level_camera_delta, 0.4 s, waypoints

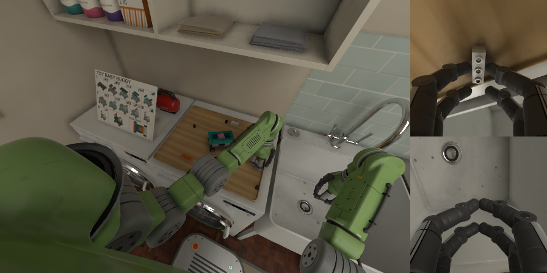R 479 619 203, 0 100 0, -50 0 -87, 0, tips 18 -5 146, 18 8 146, -18 7 145, -18 -6 146. L 280 654 359, 12 98 -17, 80 0 61, 17, tips 19 16 147, 18 -17 147, -18 -17 147, -18 17 147. Base. Camera 684, 1 77 63, 100 -1 0

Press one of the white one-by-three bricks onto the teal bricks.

R500500500t500502499i500496498m500496499r500504498 L500500500500500500495t500498499i500502500m500508500r500492500 B500500500
